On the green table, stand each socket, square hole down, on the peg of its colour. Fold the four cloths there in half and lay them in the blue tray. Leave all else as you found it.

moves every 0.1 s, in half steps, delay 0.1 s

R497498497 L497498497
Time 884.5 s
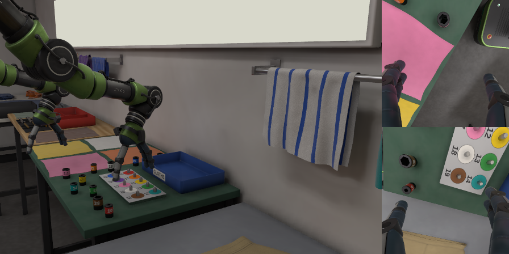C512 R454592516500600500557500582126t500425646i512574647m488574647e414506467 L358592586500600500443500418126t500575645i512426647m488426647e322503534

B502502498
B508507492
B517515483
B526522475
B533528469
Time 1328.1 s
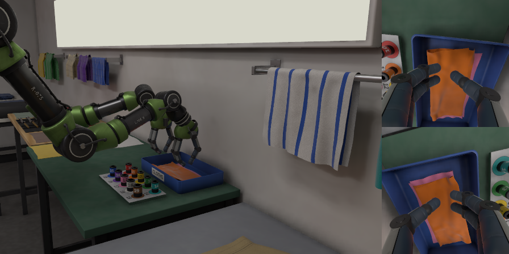C512 R495598560500600500410500456016t500483646i512516646m488516646e415564498 L469598600500600500584500555016t500517646i512484646m488484647e371560571

B500519500
B500526500
B500533500
B500540500
B501547500
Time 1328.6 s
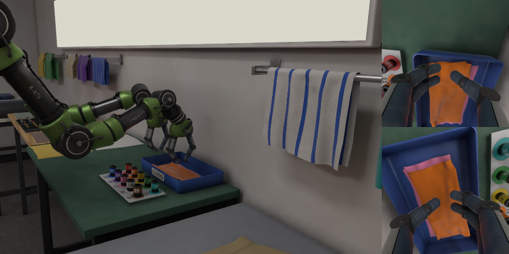C512 R489598570500600501410500456016t500483646i512516646m488516646e409564508 L463598609500600500584500555016t500517646i512484646m488484647e365560581

B501552500
B500557500
B500562500
B501566500
B501568500
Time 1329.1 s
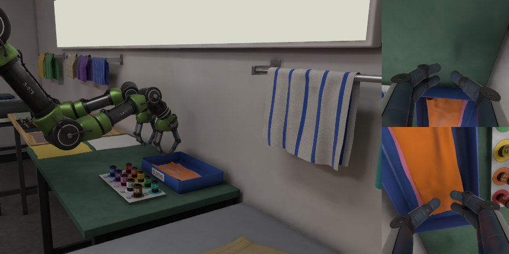C512 R475598591500600501410500456016t500483646i512516646m488516646e393564532 L449598631500600500584500555016t500517646i512484646m488484647e350560605

B500570500
B500571500
B501572500
B501571500
B500570500
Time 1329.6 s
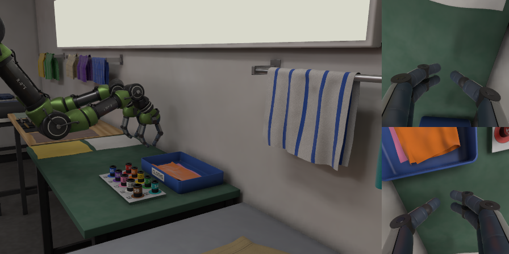C512 R453598626500600501410500456016t500483646i512516646m488516646e373565564 L427598666500600500584500555016t500517646i512484646m488484647e329560638

B500568500
B501565500
B501561500
B500556500
B500551500
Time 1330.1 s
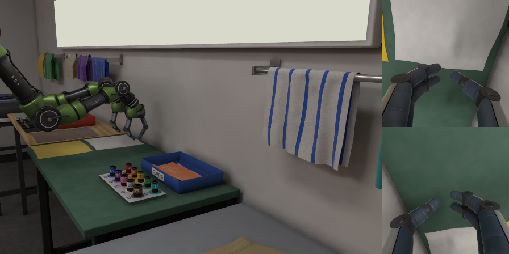C512 R433598657500600500410500456016t500483646i512516646m488516646e353565595 L407598697500600500584500555016t500517646i512484646m488484647e310560668

B500545500
B500539500
B500532500
B501524500
B500517500
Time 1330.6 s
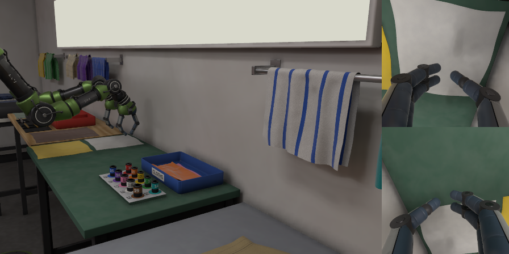C512 R420598677500600500410500456016t500483646i512516646m488516646e340565615 L394598717500600500584500555016t500517646i512484646m488484647e297560688

B500510500
hold
hold
hold
hold
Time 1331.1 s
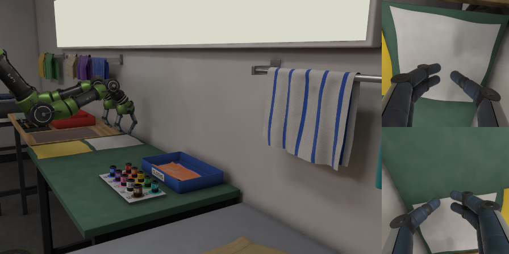C512 R418598681500600500410500456016t500483646i512516646m488516646e338565619 L392598721500600500584500555016t500517646i512484646m488484647e294560692

hold
hold
R495500503t500492500i500508501m500508501 L495500503t500508500i500492501m500492500
R493504506500498500500m500509501 L493504506t500509500m500491500
R488510511t500493500i500507500 L489510513i500493500
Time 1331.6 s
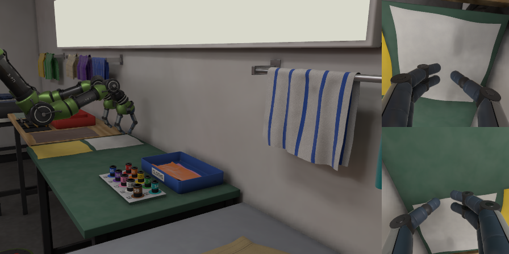C512 R418598681500600500410500456019t500481646i512518646m488517646e338565619 L392598721500600500584500555019t500519646i512483646m488483647e294560692

R481514517500496500500m500504500 L484514520
R477518522500494500500 L480518527
R474522527500492500500 L476522530500498500500
R472524529500492500500 L475524533
R472524529500494498500 L475526533
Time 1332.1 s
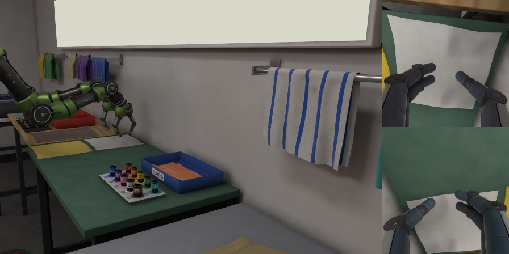C512 R414602685500600500412500453033t500474646i512524646m488525647e336565620 L389602725500600500584500555033t500526646i512476646m488476647e292562693

R472524529500494498500 L477524532
R472524529500492500500 L475524533
R476522526 L476522530500498500500
R477518524500494500500 L479520526
R484512518 L486514518
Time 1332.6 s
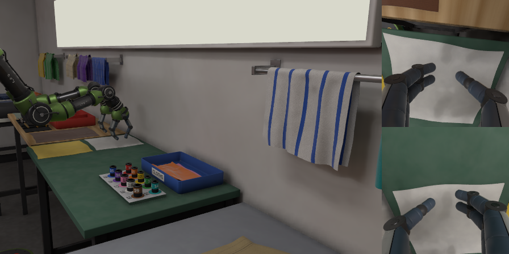C512 R408608692500600500415500448033t500474646i512525646m488525647e334565621 L384608733500600500583500556033t500526646i512476646m488476647e288564696

R488508511 L490508511
R493504504500498500500
L496500501
hold
hold
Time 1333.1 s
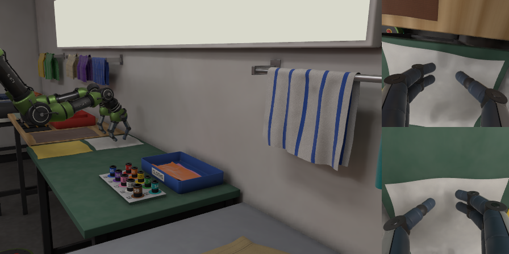C512 R406610694500600500416500446033t500474646i512525646m488525647e333565622 L382610736500600500583500556033t500526646i512476646m488476647e286565696

hold
R498500500 L498500500
R498502499 L498504500
R498508499 L498508499
R498514499500500502500 L498512499
R498518499 L498518499
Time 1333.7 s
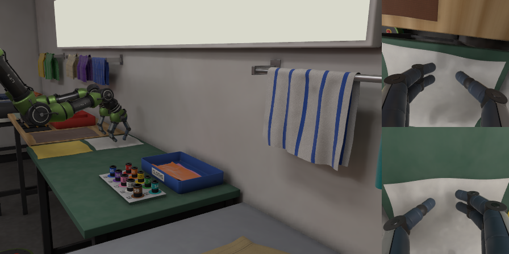C512 R406611694500600500416500446033t500474646i512525646m488525647e333565622 L382611736500600500583500556033t500526646i512476646m488476647e286565696

R498520499499500502500 L500520498
R498520499499500502500 L500520498
R500516498 L500518498
R500512498 L498514499
R498508499
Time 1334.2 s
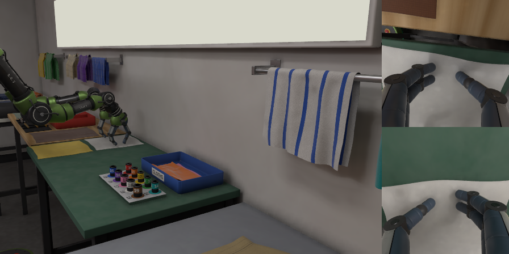C512 R406616694498600499416498446033t500474646i512525646m488525647e333565622 L382616736499600500583500556033t500526646i512476646m488475647e286565696

L498502499
R498500499
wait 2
R498500499 L498500500
R498502499 L498502499
R498506499 L498506499
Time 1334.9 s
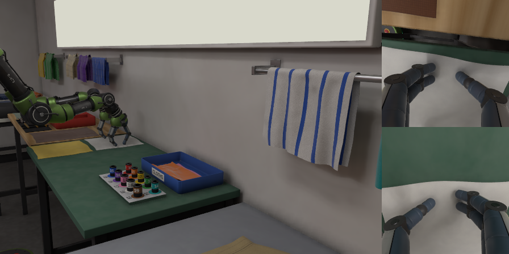C512 R406616694498600499416498446033t500474646i512525646m488525647e333565622 L382617736500600500583500556033t500526646i512476646m488476647e286565696

R498508499 L498508499
R498510499 L498510499
R498508499499500502500 L500510498498500500500
hold
hold
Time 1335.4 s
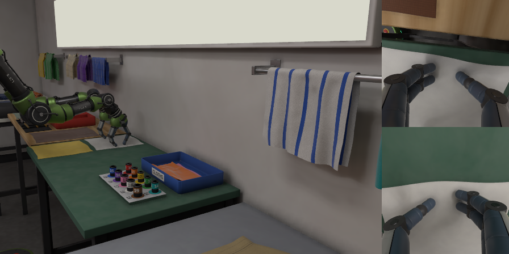C512 R406617694499600499416499446033t500474645i512525646m488525647e333565622 L382617736500600500583500556033t500526645i512476646m488476646e286565696

L498508499
hold
Li500500501
hold
R498508499t500507500i500492500m500494499 L500508498t500492500i500508500m500508500
R500508500t500510500i500490500 L500508500t500498500i500501500m500502500
R502508501t500504500i500495500m500495500 L502508501t500493498i500506499m500506499
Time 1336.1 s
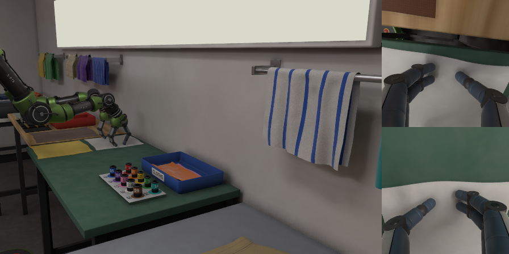C512 R406617694498600499416498446031t500475645i512523646m488524647e333565622 L382617736500600500583500556032t500525645i512475647m488476647e286565696

R502508500t500498500i500495500m500496500 L504506501t500488496i500512497m500509497
R500508500t500496500m500496500 L505506503t500487496i500514497m500510497
R502508501m500495500 L507504504
R505508503t500504499i500497499m500498499 L507504504t500495499i500512498m500505499
R505506503t500509497i500493497m500496498 L507502504t500505504i500499502m500497503
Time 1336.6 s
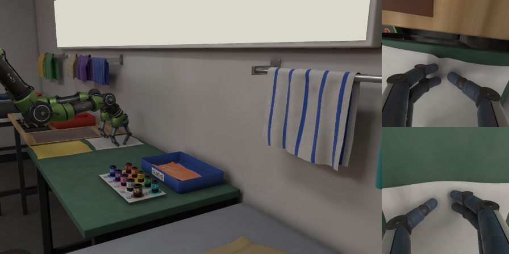C512 R407617695498600499416498446021t500478645i512516647m488516646e334564623 L383617736499600499583501556009t500511642i512482645m488487644e288564697

R505506503t500512496i500489496m500493497 L505502503i500497502m500497503
L502506501t500502501i500501500m500499501
Rt500506499 Lt500494497i500507498m500505498
Rt500504500i500494499m500497500 Lt500491496i500510497m500508497
Rm500497500
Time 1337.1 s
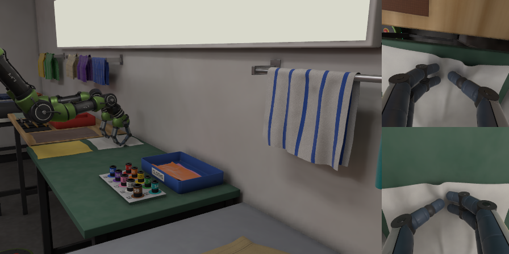C512 R408618696497600499416497446001t500491641i512508643m488509643e335563624 L384617737499600499583501556010t500511643i512482646m488486646e288563697

Ri500497500 Lt500496499
Rt500500501i500499501m500499501 Lt500499500i500507499m500501500
Rt500498502i500500501m500501501 Lt500511505i500500502m500493503
Rt500496503i500502502m500503502 Li500499503
R497502497t500496502 L496504499
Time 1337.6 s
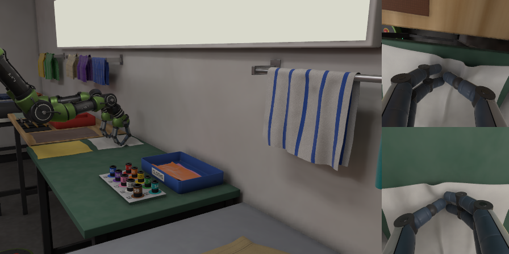C512 R408618696498600499416497446000t500493642i512506644m488507644e335564624 L384618737499600499583501556000t500505641i512486645m488492644e288563697

R500500500 L500500500500500500500t500506502m500496501
Ri500501501m500501501 L500502500m500498501
L500502500t500505502i500499502
Rt500498501
Lt500503501i500500501
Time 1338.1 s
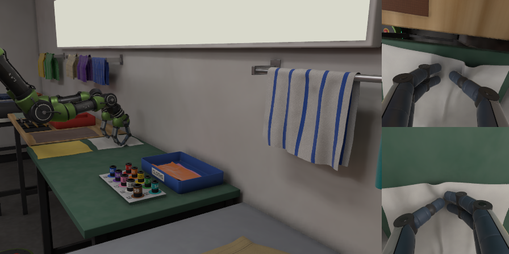C512 R408617696498600499416497446000t500490643i512507645m488509645e335564624 L384617737499600500583501556013t500515645i512485647m488485647e289563697

R498502499i500501501m500501501
R495502497t500497502 L493504496
R493504496m500502501 L490504494t500502500i500499500
R490504494m500502501 L487502491i500499500
R490504492t500498501 L486504491i500498500
R488504493 L483504490t500498500
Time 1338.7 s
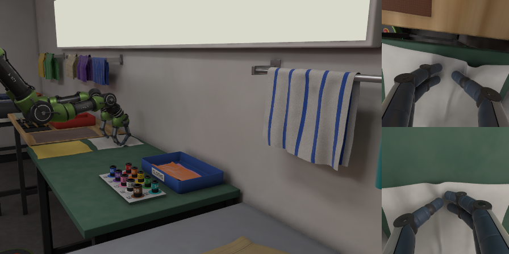C512 R407617695498600499416498446003t500488645i512507646m488509646e334564623 L383617736500600500583500556017t500519646i512486647m488485647e287564697

R488504493 L483504490
R488506493 L483504490t500496499i500499500
R487506491i500504500m500502500 L483504490t500494499
R487504491t500499500i500507500m500504500 L485504489
R500498500500500500500m500504500 L500498500500500500500t500494499
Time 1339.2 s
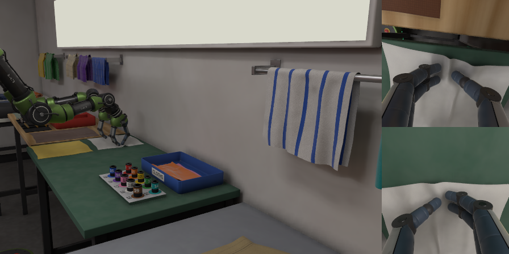C512 R406617694498600499416498446007t500485646i512508646m488510647e333565622 L381617735500600500583500556017t500519646i512485647m488485647e284566696

Li500500499
Lt500496499
Lt500500499
R498498499 L498498499t500502500
Li500500501
hold
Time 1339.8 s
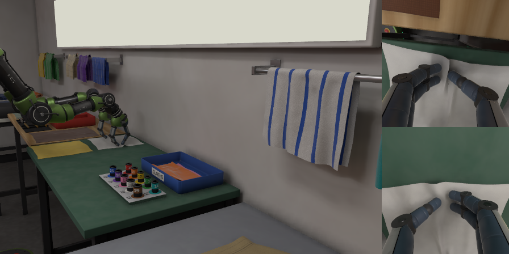C512 R406617695498600499416498446012t500485646i512514646m488514647e333565622 L381617735500600500583500556011t500513645i512486646m488485647e285566696

R498498499501500498500 L498498499501500498500
R498498499503500495500 L498498499503500495500t500501500
R496498499506500490500 L497498497506500492500
R495498497507500488500 L495498497508500490500
R495498497509502486500 L495498497507500488500
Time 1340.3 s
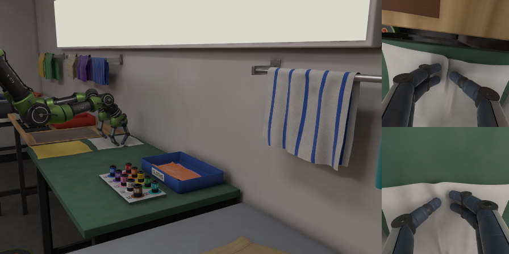C512 R406617695501600501416501446013t500484646i512514646m488514647e332566621 L381617735502600502583497556013t500515645i512485647m488485647e283567695

R497498497507502488500 L495498497507500488500
R495498497507500488500 L497498497506500490500
R498498499506500490500 L497498497506500492500
hold
R498498499
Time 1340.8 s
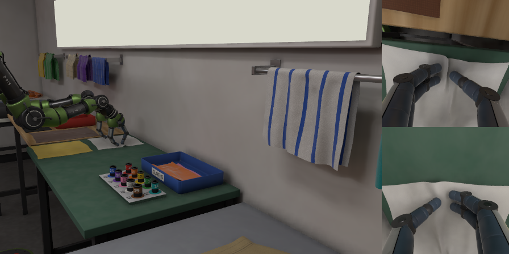C512 R406616694510599507416512447013t500484646i512514646m488514647e327569617 L380616735510599507582488556013t500516645i512486647m488485647e278569693

R498498499501500498500
hold
hold
R498498499500500500500
hold
R498500499 L496500499
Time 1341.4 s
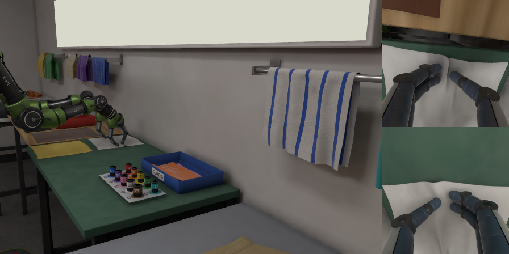C512 R406616694512599508416514447013t500484646i512514646m488514647e326570616 L380616734511599508582486556013t500516645i512486647m488485647e278570692

R497502497 L493502496
R495504497 L490502494
R495504495 L490502492i500499500
R493504496i500501501 L488504493
R493504496 L488504493
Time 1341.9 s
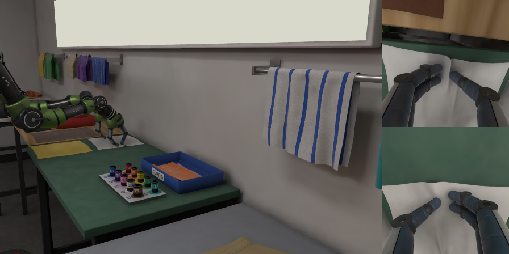C512 R405617694512599508416514447011t500484646i512513646m488513646e326570616 L379617734511599508582486556012t500516645i512487646m488487646e276570692

R492504494i500503501m500503501 L488504493
R492504494i500504502 L490502492i500496501m500497501
R490504494i500505502m500504502 L488504493i500495501m500496501
R490504494i500506502m500505502 L488504493
R490504494 L488504493500500500500i500494502m500495502
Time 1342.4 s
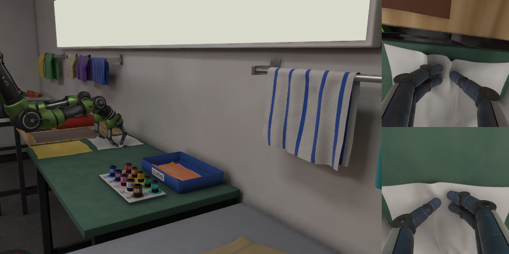C512 R404617693512599508416515447010t500484646i512511645m488512646e325570615 L377617732512599508582486556010t500516645i512488645m488489645e274571691

R492506494i500507503m500506503 L488504493m500494502
R492506494i500508503m500507503 L488504493i500493502m500493502
R490504494i500509503 L486504493i500493503m500493503
Rm500508503 Li500492503m500492503
Ri500509503m500509503
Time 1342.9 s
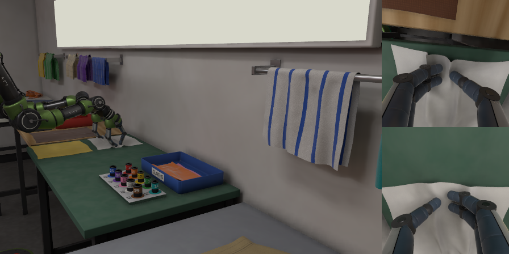C512 R403617693512599508416515447010t500484646i512512646m488511646e324571614 L376617731512599508582486555011t500516645i512488645m488488645e272572690

R495506495i500509503m500509502 Li500492503m500492503
Ri500509503m500509502 Lm500492503
Ri500510503m500509502 Li500492503m500491503
Rm500509502 Li500492503
Li500491503
R495504497i500510503 L495504497m500490502
R495500497i500511503 L496500499
R497494497 L496494499i500491503
R498488499 L498488500m500492502
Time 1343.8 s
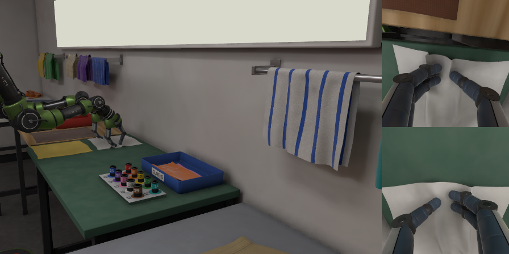C512 R403616693512599508416515447014t500484646i512515647m488516647e324571614 L375617731512599508582486555014t500516645i512486647m488485646e272572690

R500482500498500500500i500507502m500503502 L500482500m500495502
R500478502i500503501m500497500 L500478502i500497501m500501500
R500482500i500495499m500494499 L500482502i500504499m500506499
R500488500i500492498m500494498 L500488500i500507498m500507498
Ri500493498 Lm500506499
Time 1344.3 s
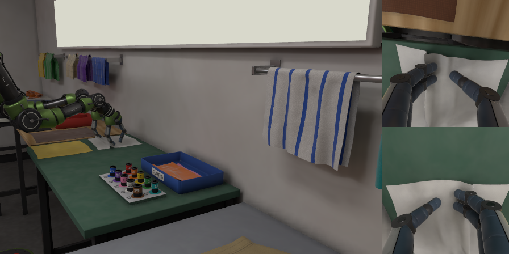C512 R403613693512599507416514447019t500484646i512522649m488519648e325571615 L375613731511599508582486556019t500516645i512479649m488480648e273572690

Rm500498499 L500496498m500503499
Ri500498499
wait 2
R495498497t500494500i500506500m500505500 L498498499t500506500i500494499m500494500
R493498496t500486500i500514500m500514500 L496498499t500514500i500486499m500486500
R488498495t500483500i500517500m500517500 L493496498t500517500i500483500m500483500
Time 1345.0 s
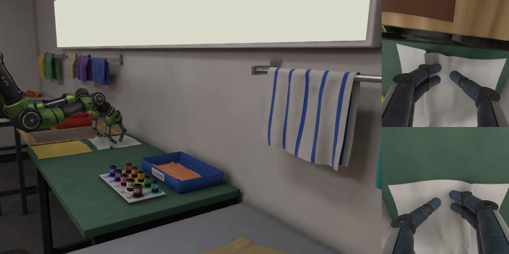C512 R403613693512599507416514447016t500483646i512516647m488516647e325571615 L375613731511599508582486556016t500517645i512484647m488484647e273572690

R486496493 L489496497m500487500
R482496492 L486496495500500498500
R479496489502500500500 L484496494
R477496489 L484496494501500498500
R476496487 L484496494
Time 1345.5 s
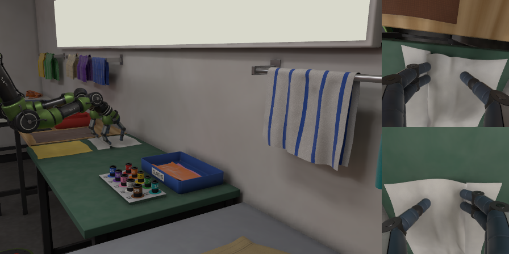C512 R400612691512599507416514447049t500466646i512532647m488532647e323572613 L373612731512599508582486556049t500534645i512468647m488467647e271573690

R477496489501500498500 L486496495
R477498489 L486496495501500498500
R479496489 L486498493
R477496489 L484498494
R477496489502500500500 L486502495
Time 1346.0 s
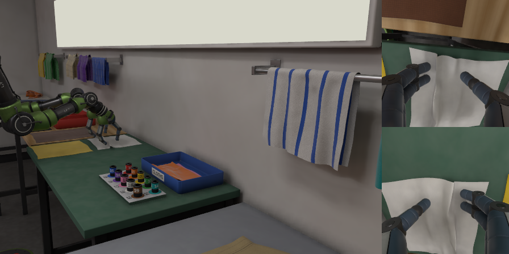C512 R396612689513599508416516447050t500466646i512533647m488533647e319574609 L371612730513599509582484555050t500534645i512468647m488467647e267574688

R477500489 L488508495
R481506490501500498500 L493510496
R486512493 L495512497
R491514496 L498512499
R495516497 L498510500
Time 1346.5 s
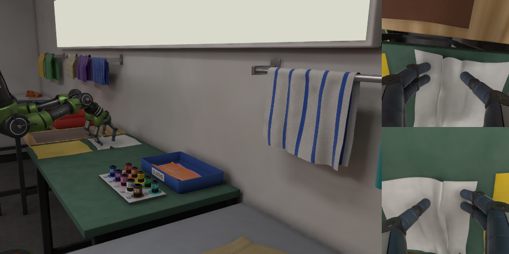C512 R391612687514599509417517447050t500466646i512533647m488533647e315575606 L368613729514599509582484555050t500534645i512467647m488467647e265575688

R498512499 L500508500
R498508499
R498504499
hold
L498498499
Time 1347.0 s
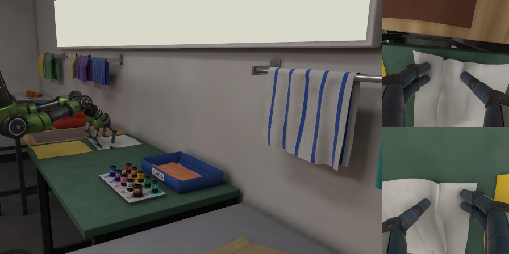C512 R390615687514599509417517447050t500466646i512533647m488533647e315575605 L368615729514599509582484555050t500534645i512467647m488467647e265575688

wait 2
R500500500 L498500499
R500502500 L498504499
R500504498 L500506500
L500506500
R498502499 L498504499
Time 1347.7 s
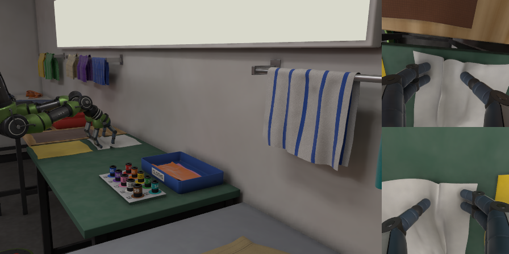C512 R390616687514599509417517447050t500466646i512533646m488533647e315575605 L368616729514599509582484555050t500534645i512467647m488467647e265575688

R495502497 L493502496
R495502497i500501500m500501500 L490502494501500498500
R493504496 L488504493i500498500
R492504494i500502501 L486504491
R490502494i500503501m500503501 L485504489m500497500
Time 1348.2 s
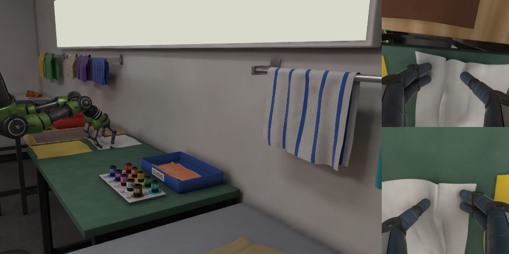C512 R390616686514599509417517447048t500466646i512531646m488531646e314575605 L367616728515598510581483555047t500534645i512470646m488470646e263575687

R490502494 L485504489i500495501m500496501
R490504494i500505501m500504501 L486506491i500494501m500495501
R490504494i500505501 L486506491i500493501m500494501
R490504492i500506501m500505501 L483506490
R488506493m500506501 L483506490i500492501m500493501
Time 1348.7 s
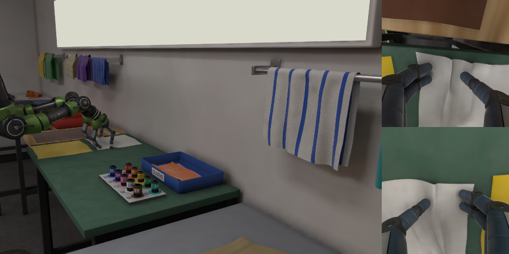C512 R389616686514599509417517447047t500466646i512530646m488531646e313576604 L365616727515598510581482555047t500534645i512470646m488470646e261576686

R488506493i500507501 L483508490i500491502m500492502
R488506493i500508501m500507501 L485508489m500491502
L483508490i500490502
R490506492i500509501m500508501 L483508488m500490502
R488506493 L483508488i500489501
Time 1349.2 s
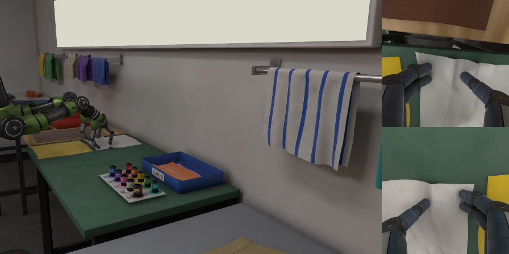C512 R388616685515598509417517447047t500466646i512531646m488531646e312576603 L363616725515598510581482555047t500534645i512470646m488470646e258576685

Ri500509501m500508501 L483508490m500490501
Ri500510502m500509502 Lm500489501
Li500489501
Lm500489501
Ri500510501m500509501 Li500490502
hold
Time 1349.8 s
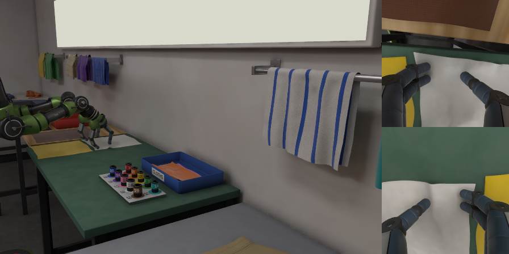C512 R387616684514599509417517447049t500466646i512532647m488532647e312576602 L361616724515598510581482555050t500534645i512467646m488467646e256577684

R493506496 L493508498
R493502496 L493504498499500502500m500490501
R495494497499500502500 L495498497
R500486498497498503500 L498488499497502505500
R509482504497498505500 L507484504497502505500m500494501
R521484511497500505500i500497500m500498500 L521486511498500507500i500497500m500500501
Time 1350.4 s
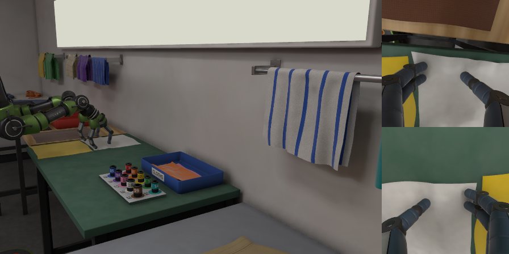C512 R387614684513599508417515447057t500466646i512541648m488540648e312576602 L361615724513599508582485555057t500534645i512460648m488459647e257577685

R530492515496500507500i500493499m500494499 L530492515496500507500i500506499m500507499
R535498518496500507500i500493499m500493499 L535498518496500507500i500508499m500508499
R535500518496500507500i500495499 L535500518496500507500i500507499m500507499
R535500518496500507500 L533500519496500507500
R533498519496500507500 L533498519495500505500
